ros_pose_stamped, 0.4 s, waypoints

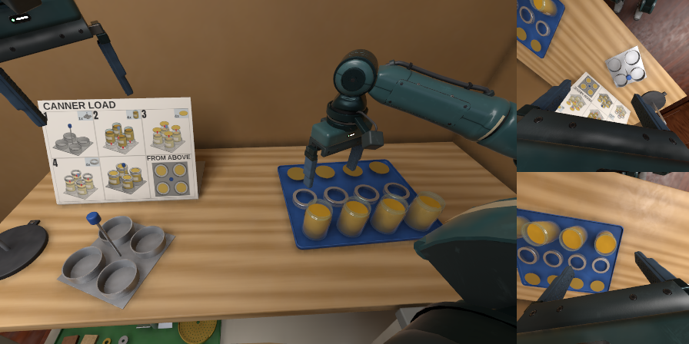R 381 -360 206, -1 0 -100, 0 100 0, 110. L 514 34 398, 4 -15 -99, -7 99 -16, 110. Base. Head -27 40. Camera 105 -39 541, 68 -35 -65, -46 -89 0
right_pose: {position: {x: 0.3811, y: -0.3600, z: 0.2062}, orientation: {x: 0.000, y: -1.000, z: -0.001, w: 0.006}}
right_gripper: {position: 0.1100}
left_pose: {position: {x: 0.5139, y: 0.0342, z: 0.3977}, orientation: {x: -0.039, y: 0.996, z: -0.077, w: 0.018}}
left_gripper: {position: 0.1100}
base: {forward: 0.0000, left: 0.0000, turn_left: 0.000}
head: {pan: -0.478, tilt: 0.704}

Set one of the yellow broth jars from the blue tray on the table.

right_pose: {position: {x: 0.3811, y: -0.3605, z: 0.2061}, orientation: {x: 0.000, y: -1.000, z: -0.002, w: 0.005}}
left_pose: {position: {x: 0.5504, y: -0.0812, z: 0.2953}, orientation: {x: -0.140, y: 0.957, z: -0.253, w: 0.015}}
base: {forward: -0.0001, left: 0.0001, turn_left: 0.000}
head: {pan: -0.476, tilt: 0.704}
